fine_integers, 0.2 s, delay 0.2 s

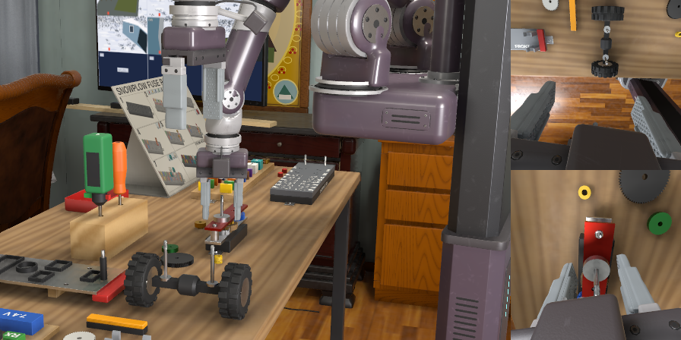R 316 149 72, 0 0 -100, 91 41 0, 50. L 198 459 310, 0 0 -100, 0 -100 0, 94. Base. Camera -306 1345 461, 41 -89 -22, -91 -42 2
31612,14884,7231,16986,26383,24,4999,19822,45949,30957,31404,-1,-23,9400,0,0,0

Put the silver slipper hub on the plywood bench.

31574,14948,7211,16978,26368,66,1621,19822,45958,30949,31405,-2,-12,9400,-14,-4,0
